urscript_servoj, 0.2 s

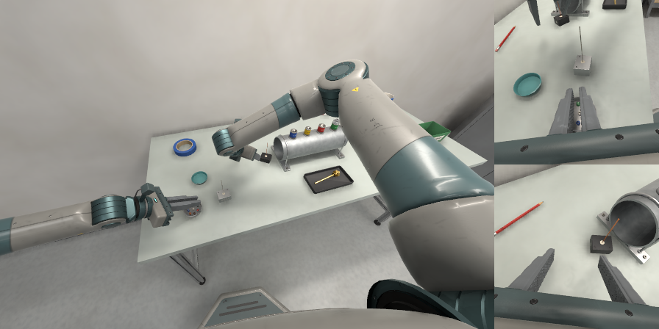R joints 95 11 -121 98 57 -84 -48, 690 -106 889, 52 -38 -77, -58 -81 0, 84. L joints 61 62 -95 130 -140 27 25, 496 128 868, 38 -69 -62, -88 -48 0, 11. Torso joints 723. Camera 134 -10 1447, 66 -10 -74, -15 -99 0
servoj([1.6619, 0.1977, -2.1174, 1.7182, 0.9987, -1.4667, -0.8322]) # right
rq_move(88) # right
servoj([1.0652, 1.0854, -1.6495, 2.2706, -2.4469, 0.4638, 0.4317]) # left
rq_move(232) # left
set_torso([0.723])

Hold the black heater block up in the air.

servoj([1.6829, 0.2941, -2.1521, 1.8291, 0.9267, -1.4262, -0.8557]) # right
servoj([1.0641, 1.0845, -1.6483, 2.2707, -2.4482, 0.4653, 0.4330]) # left
